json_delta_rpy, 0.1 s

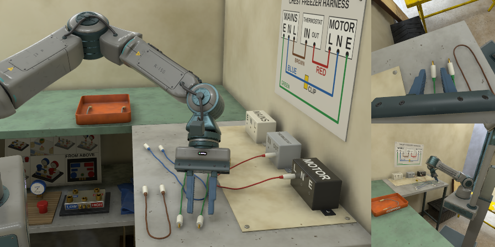R 496 -193 29, -27 -49 -83, -87 50 -1, 30. Camera 206 -810 444, 36 87 -33, 92 -39 0

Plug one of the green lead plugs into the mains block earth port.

{"arm": {"position": {"x": 0.2, "y": -0.5, "z": -3.1}}}
